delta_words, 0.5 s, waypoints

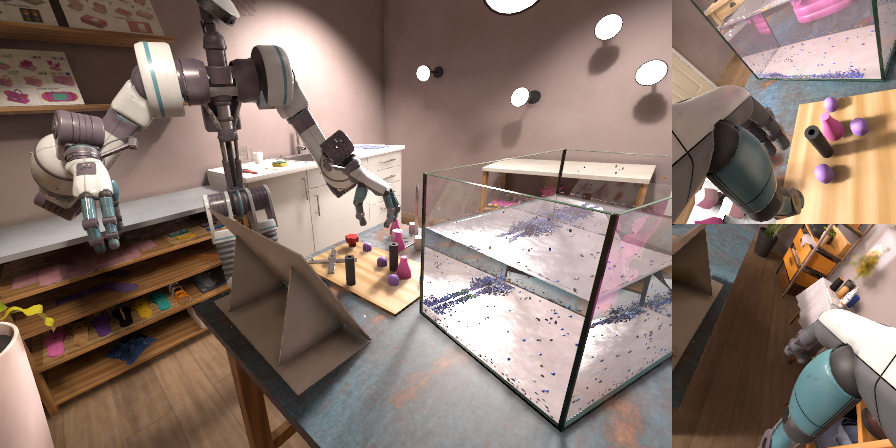R -525 218 643, 0 100 0, 47 0 -88, 119, tips 21 -14 152, 30 130 154, 6 130 155. L 99 321 888, -1 100 0, -96 0 29, 55, tips 21 -21 153, 30 -95 155, 6 -96 155. Camera 470, -2 34 94, 100 7 0

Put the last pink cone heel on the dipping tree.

R right 0 tipaway 0t500500500i500500500 L right 67 down 37 near 106 ccw 14 close 1t500500500i500500500m500500500
